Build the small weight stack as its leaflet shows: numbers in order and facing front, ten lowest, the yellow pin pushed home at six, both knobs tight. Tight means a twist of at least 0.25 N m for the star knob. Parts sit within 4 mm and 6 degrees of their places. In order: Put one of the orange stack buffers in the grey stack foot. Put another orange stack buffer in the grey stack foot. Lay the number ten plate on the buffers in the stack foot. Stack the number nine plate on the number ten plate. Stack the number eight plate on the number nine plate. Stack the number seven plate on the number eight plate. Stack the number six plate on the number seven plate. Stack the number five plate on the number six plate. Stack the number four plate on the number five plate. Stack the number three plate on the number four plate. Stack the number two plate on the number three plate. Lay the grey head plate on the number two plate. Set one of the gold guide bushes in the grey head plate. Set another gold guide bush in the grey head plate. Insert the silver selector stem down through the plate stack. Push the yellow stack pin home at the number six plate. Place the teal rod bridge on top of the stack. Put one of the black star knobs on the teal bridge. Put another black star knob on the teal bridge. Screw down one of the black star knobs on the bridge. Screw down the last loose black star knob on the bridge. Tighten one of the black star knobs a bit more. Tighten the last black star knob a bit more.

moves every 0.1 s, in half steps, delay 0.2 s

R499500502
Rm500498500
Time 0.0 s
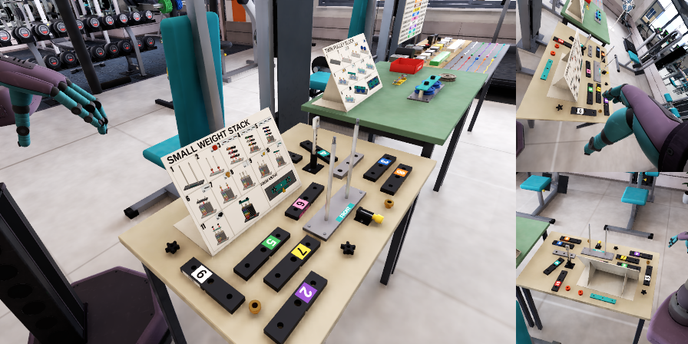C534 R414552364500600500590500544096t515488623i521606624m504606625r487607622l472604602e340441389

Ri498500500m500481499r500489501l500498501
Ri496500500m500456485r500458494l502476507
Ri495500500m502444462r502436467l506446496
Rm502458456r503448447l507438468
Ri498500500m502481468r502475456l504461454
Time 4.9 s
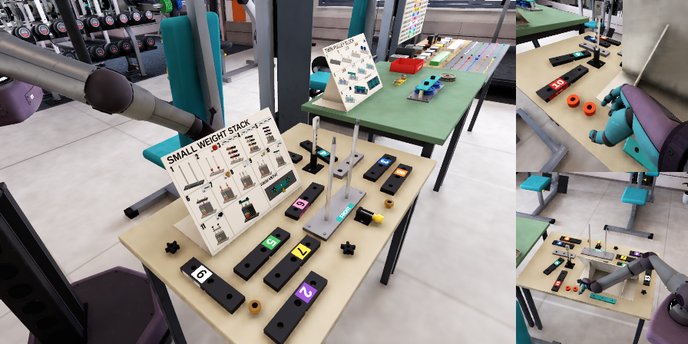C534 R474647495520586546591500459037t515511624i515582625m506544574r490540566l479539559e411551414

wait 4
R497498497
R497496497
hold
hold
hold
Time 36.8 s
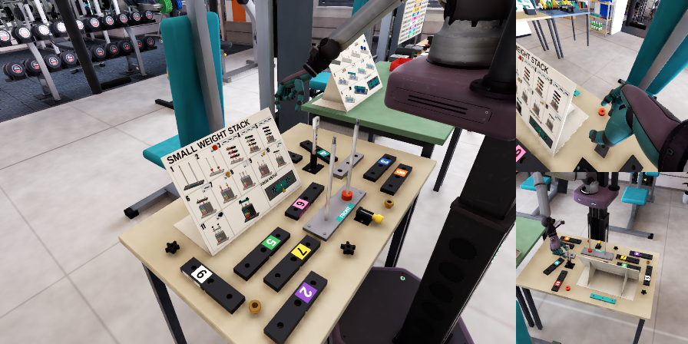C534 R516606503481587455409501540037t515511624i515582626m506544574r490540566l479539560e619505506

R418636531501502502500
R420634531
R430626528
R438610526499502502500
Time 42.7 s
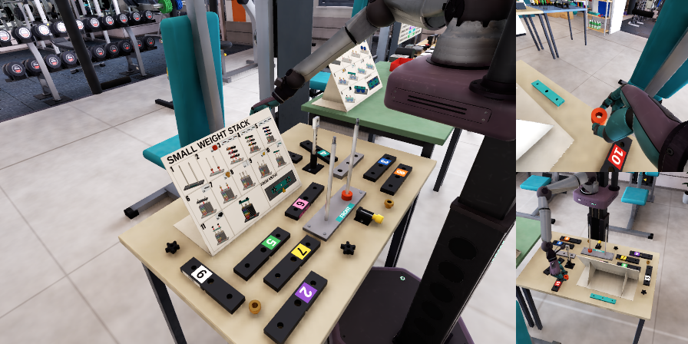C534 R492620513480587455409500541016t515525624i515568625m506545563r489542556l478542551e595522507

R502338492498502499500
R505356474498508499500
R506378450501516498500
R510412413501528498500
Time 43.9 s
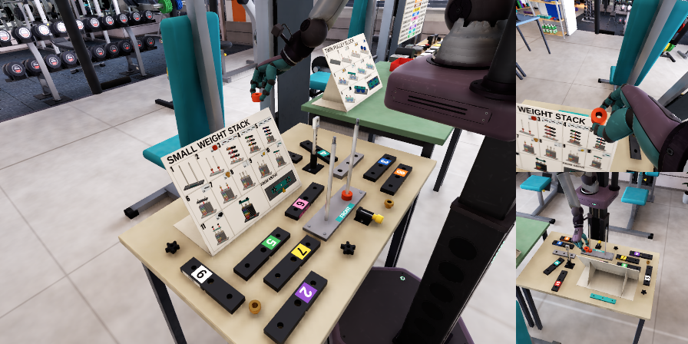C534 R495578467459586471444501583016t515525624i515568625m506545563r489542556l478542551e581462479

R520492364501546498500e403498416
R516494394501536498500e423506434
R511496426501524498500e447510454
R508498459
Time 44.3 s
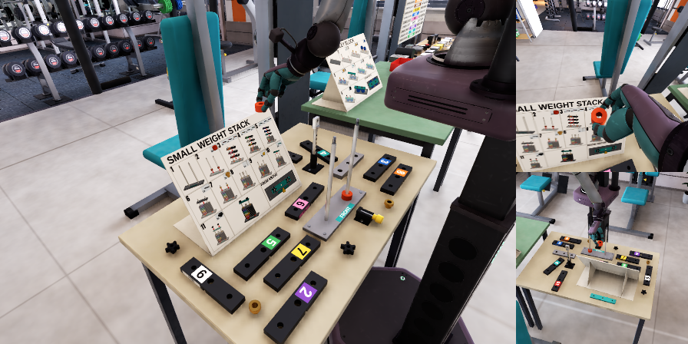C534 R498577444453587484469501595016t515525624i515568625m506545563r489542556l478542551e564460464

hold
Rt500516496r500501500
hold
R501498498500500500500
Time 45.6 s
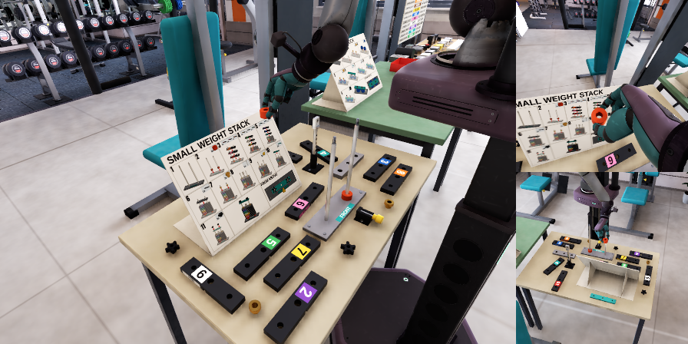C534 R505577435453587486474501597016t514525624i515568625m506545563r490543556l478542551e570461456

B444475501
B445476501
B450479501
B458483501
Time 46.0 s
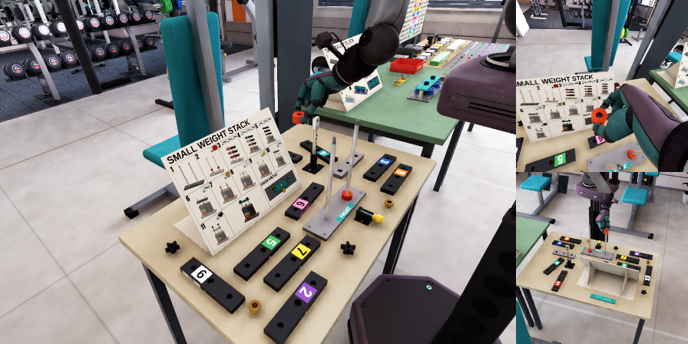C534 R528576423453587486474501596016t514525624i515568625m506545563r490543556l478542551e592461444

B470487501
Rt503516496i503484495 B483493500
hold
hold
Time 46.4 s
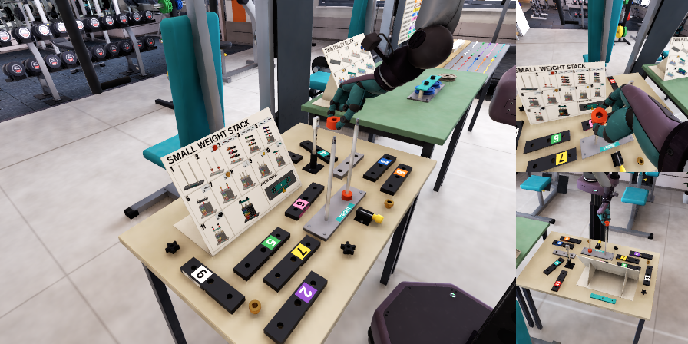C534 R544576414453587486473501596016t514525624i515568625m506545563r490543556l478542551e605461437

hold
hold
hold
hold
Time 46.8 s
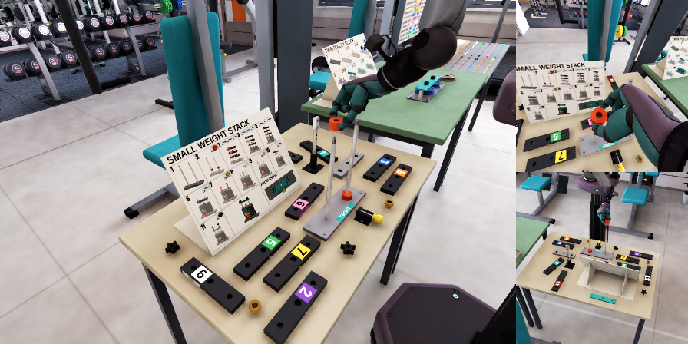C534 R543577415453587486473501596016t515525624i516568625m506545563r490543556l478542551e605461437

hold
hold
hold
hold
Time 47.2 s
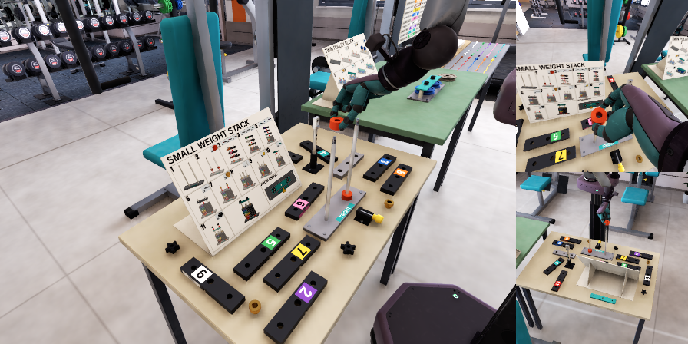C534 R543577415453587486473501596016t515525624i516568625m506545563r490543556l478542551e605461437

hold
R504500501
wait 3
R504502501
R504508501
R503518503499502502500
R503526505
R501532504499502502500
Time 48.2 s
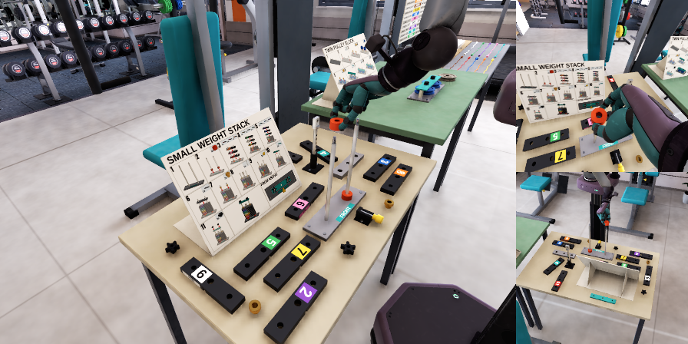C534 R543578415453587486473501596016t515525624i516568625m506545563r490543556l478542551e604462438

R501534502
R502534501
R504532501
R504534501499500502500
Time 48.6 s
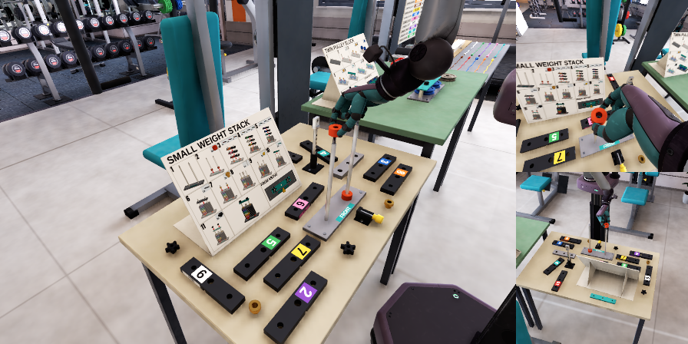C534 R543582416452587486474501597016t515525624i516568625m506545563r490543556l478542551e601466439

R504540501
R504560501
R502578499
R502600501
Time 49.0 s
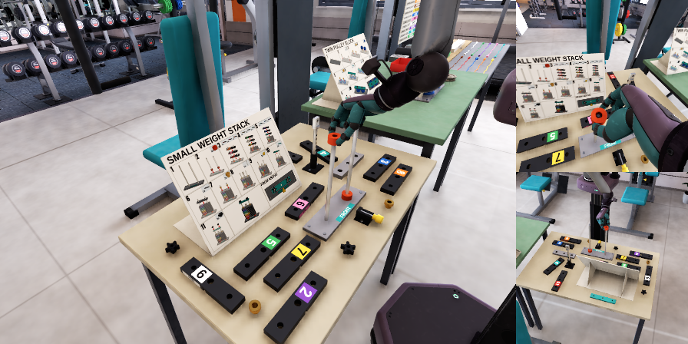C534 R543590416451586486474501597016t516525624i516567625m506545563r490543556l478542551e595474441

R502612501
R504620499e448622506
R504622499e456624502
R504624501e463624498
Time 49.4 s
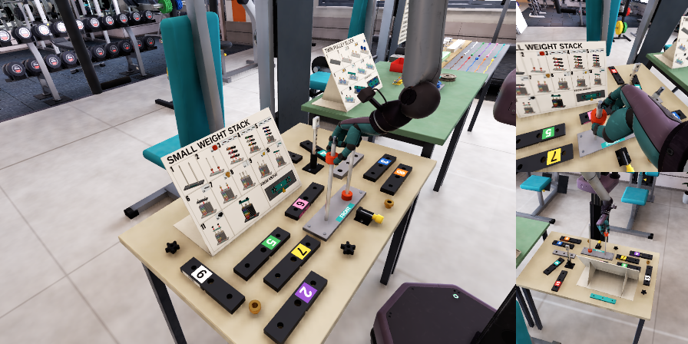C534 R543607416451586486474501597016t516525624i516567625m506545563r490543556l478542551e586492442

R504624501e469620491
R504622501e475620485
R504620499
R504614499
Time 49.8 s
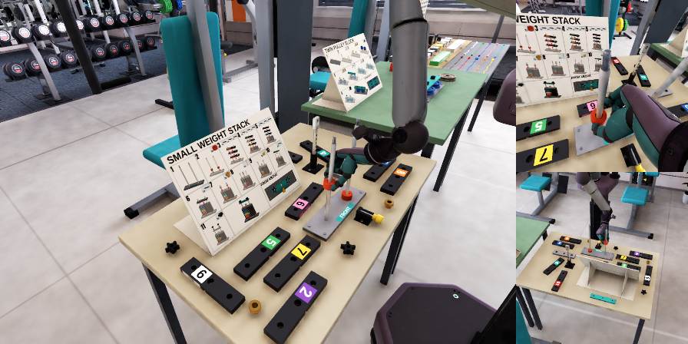C534 R543625416451586486475501597016t516525624i516567625m506545563r490543556l478542551e581508442

R502602499
R504580501
R502558501
R504534501
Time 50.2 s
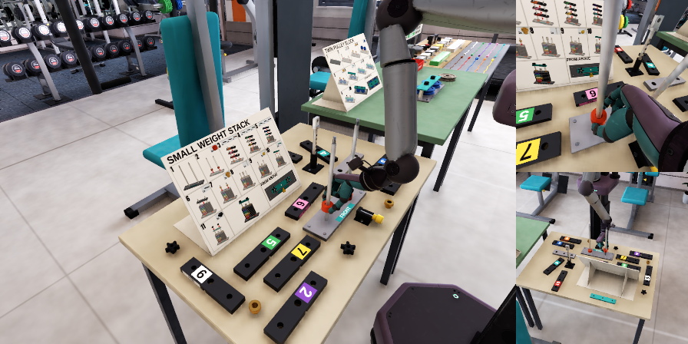C534 R543647416451586486475501597016t516525624i516567625m506545563r490543556l478542551e578529438

R504520499
hold
Rt500513497i501489497
R502500501t500504499i500496499
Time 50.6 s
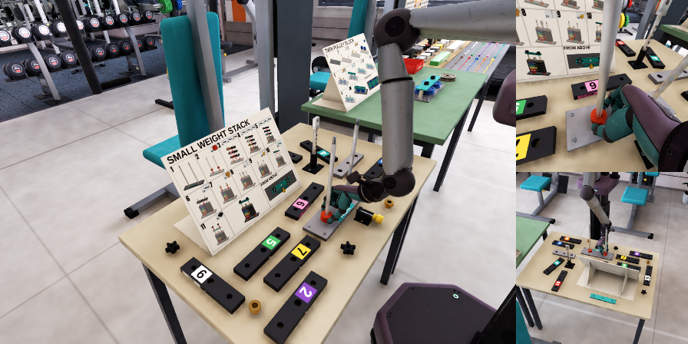C534 R543654416451586486475501597016t516525624i516567625m506545563r490543556l478542551e579533437

Rt500499500i500501500
Rt500497500i500503500
Rt500495500i500505500
Rt500493500i500508500m500499505r500498503l501498503
R502498499m500498507r501497504l500499503
Rt499497500i499506500m500499508r500498506l501498506
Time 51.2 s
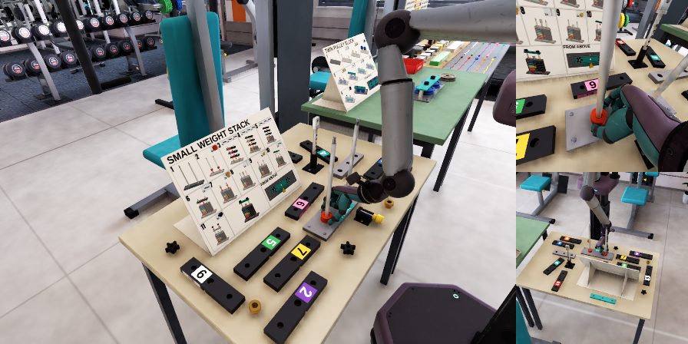C534 R543654416451586486475501597022t516521624i515571625m506545563r490543556l478542551e579534437

Rm500500506l500499504
Ri500501500m500501504r500500503
Rr500500502l500500502
Ri500500501r500500502
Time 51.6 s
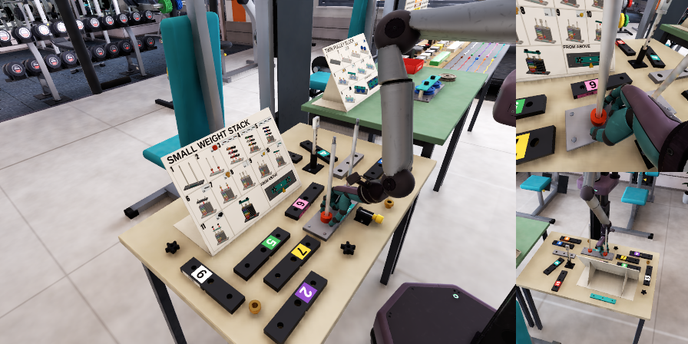C534 R543654416451586486475501597029t515516624i515578625m506543572r490540562l478540557e578534437

Rm500500501r500500502l501500502
Rr500500502
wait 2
R504492501
R506480502
R510454503
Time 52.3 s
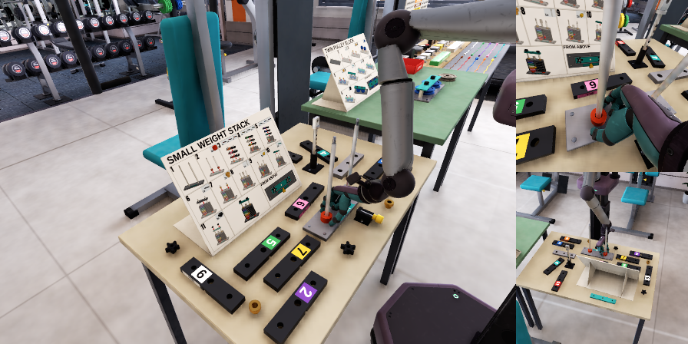C534 R543654416451586486475501597029t515516624i515577626m506544574r490540566l479540559e578533437

R512428501
R510396503
R508372502
R506352502
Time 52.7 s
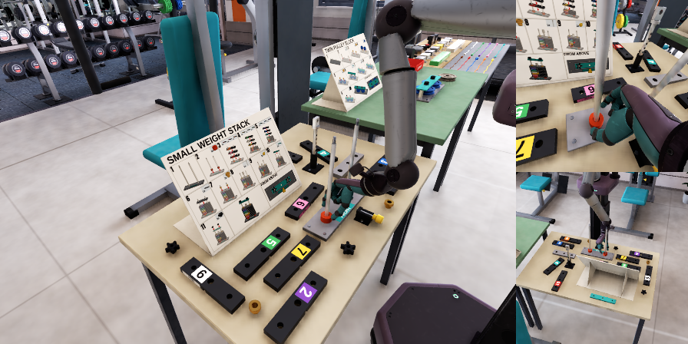C534 R545643416451586486475501597030t515516624i515578626m506544574r490540566l479540559e579524440

R504340499e532354518
R504336499e544348513
R504334499e557344506
R504334499e570340495
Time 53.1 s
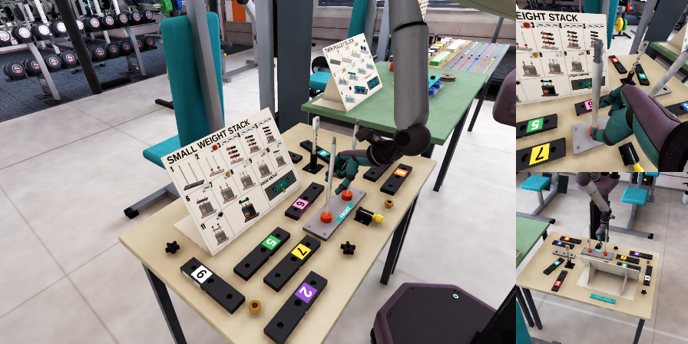C534 R545617416451586486475501597030t515516624i515578626m506544574r490540566l479540559e584500443

R502334499e583340486
R502346499e590352478
R502364501e589372473
R504398501e574406475
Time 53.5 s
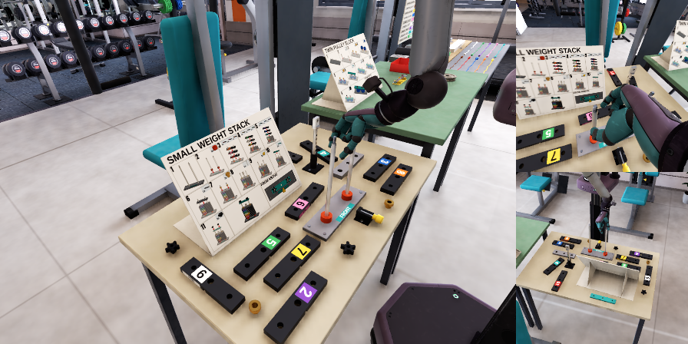C534 R545590416451586486475501597029t515516624i515578626m506544574r490540566l479540559e596473441

R502430501e554438480
R502462499e530468488
R502482499
hold
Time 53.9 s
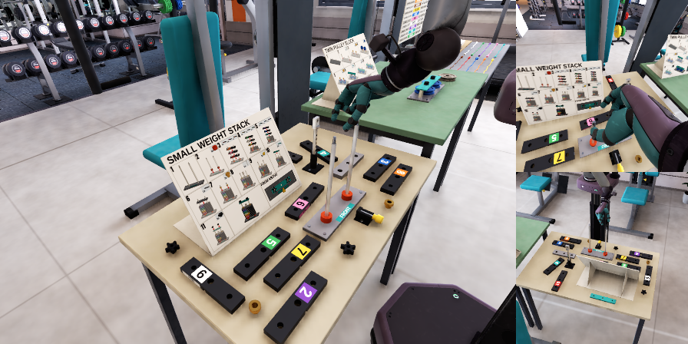C534 R545576416451586486475501597030t515516624i515578626m506544574r490540566l479540559e606461438

hold
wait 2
Rt500499501i500501500m500500501
Rt500493501i502508501m499501511
Rt500483501i504516501m498514535
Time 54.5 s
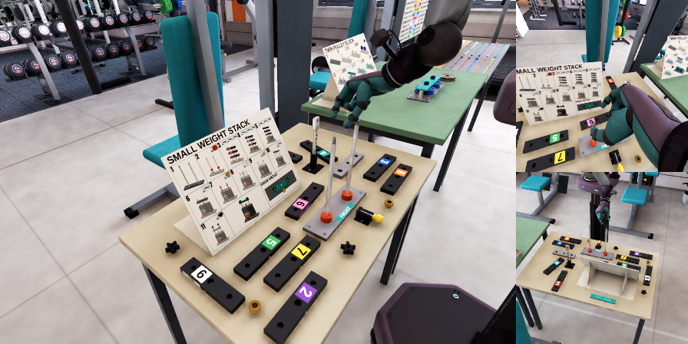C534 R545575416451586486475501597030t515516624i515578626m506544574r490540566l479540559e608459437

Rt500477499i505523499m499537547
Rt500478498i506520498m501557538
Ri505512498m502545517
Ri504505499m501528502
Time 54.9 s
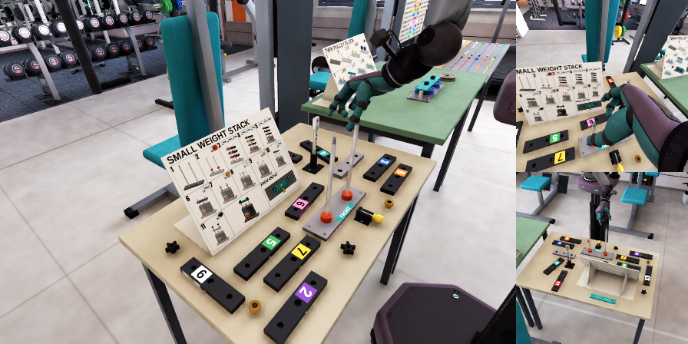C534 R545575416451586486475501597080t515494624i520601626m505576623r490540566l479540559e608459438

Rm500512499
hold
hold
hold
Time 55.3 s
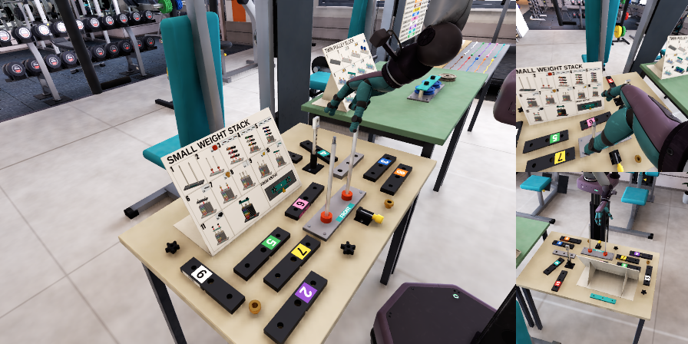C534 R545575416451586486475501597096t515488623i524604625m506606625r490540566l479540559e608459438

R502496501e512502495
Re522502490
Re531504486
Re537506481
Re541508479
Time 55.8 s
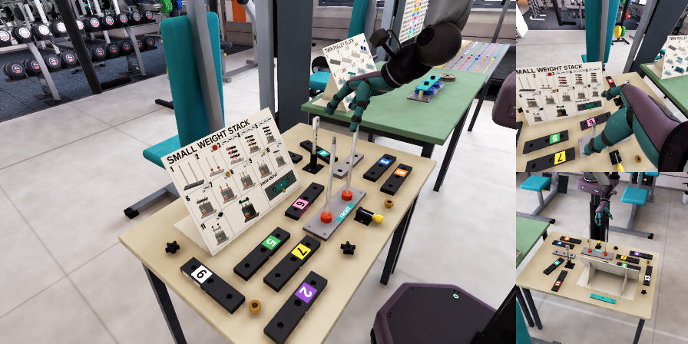C534 R545575416451586486475501597096t515488623i524604625m506606625r490540566l479540559e610459436

Re546510478
Re546512476
Re546514476
Re540514476
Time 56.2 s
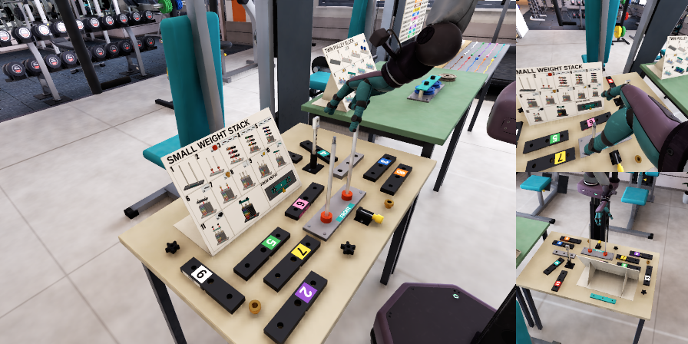C534 R545575416451586486475501597096t515488623i524604625m506606625r490540566l479540559e618461433

R502500499e535514481
R502500499e525510486
Re515508492
hold
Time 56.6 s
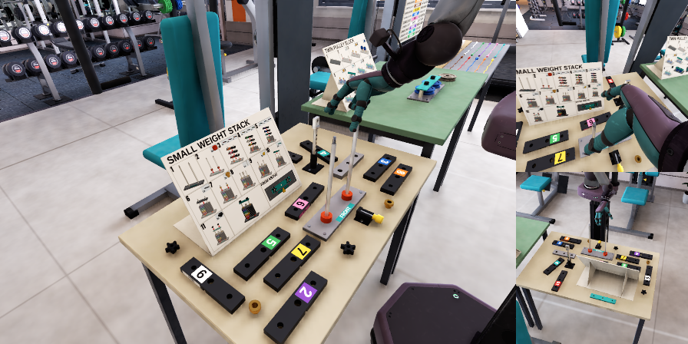C534 R545575416451586486475501597096t515488623i524604625m506606625r490540566l479540559e624463429

hold
hold
hold
B505501500
B517501500
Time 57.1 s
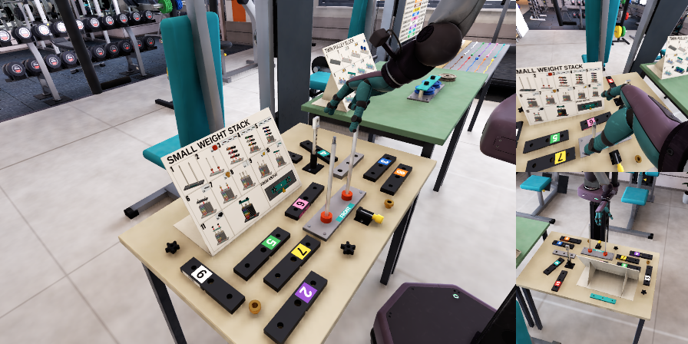C534 R545575416451586486475501597096t515488623i524604625m506606625r490540566l479540559e625463429

B532502500
B545502501
B552503501
B552503500
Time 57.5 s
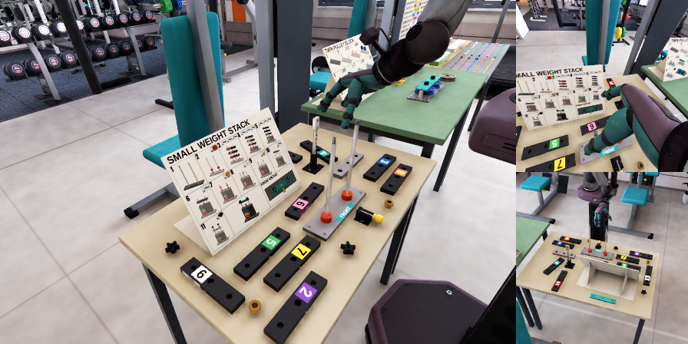C534 R537575424451586486475501597096t515488623i524604625m506606625r490540566l479540559e617463437

B546503500
B534502500
B519501500
hold
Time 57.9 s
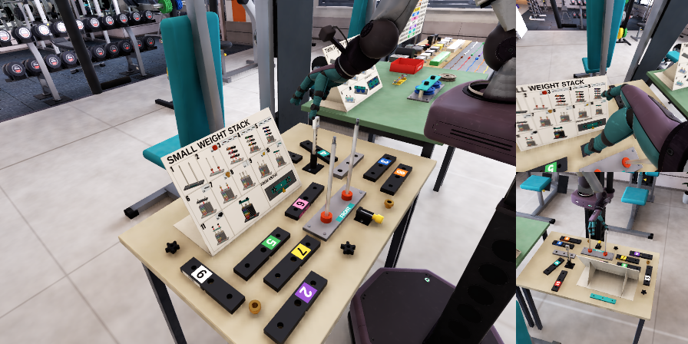C534 R523575439452586486474502597096t515488623i524604625m506606625r490540566l479540559e603463452

hold
hold
hold
hold
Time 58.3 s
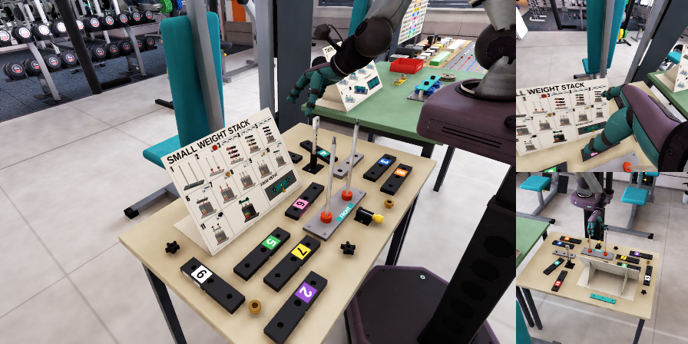C534 R523575439451586486474501597096t515488623i524604625m506606625r490540566l479540559e603463452

hold
hold
hold
R503500511501494498500t500511501i500494500m500494500
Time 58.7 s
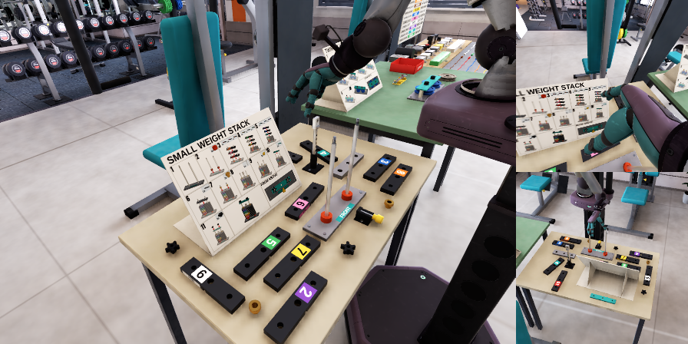C534 R523575440451586486474501597096t515488623i524604625m506606625r490540566l479540559e602463453

R501502527501486496500t500517501i500488500m500488500
R496504557504472493500t500516501i500488500m500488500
R492504585507458490500t500511500i500489500m500488500
R489502618508444486500i500494500m500490500
R488498638511436484500i500494500m500495500
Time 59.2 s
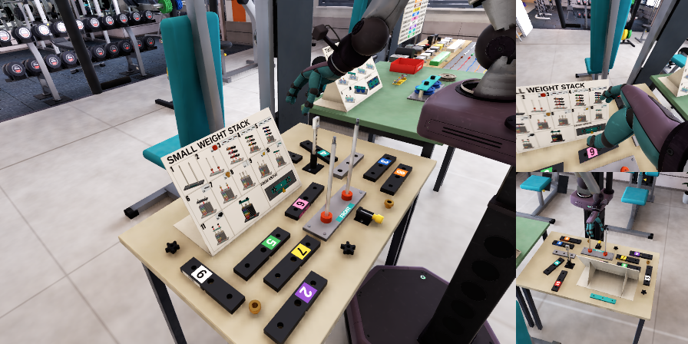C534 R522576445456588482465501594074t515504624i524592625m506594625r490540566l479540559e607463455

R486496650513430485500t500502500i500499500m501500500
R484496651516428486500t500506500i500498500m500499500
R482496649518428488500t500501500m500498500
R483498647519426491500t500499500i500499500m500497500
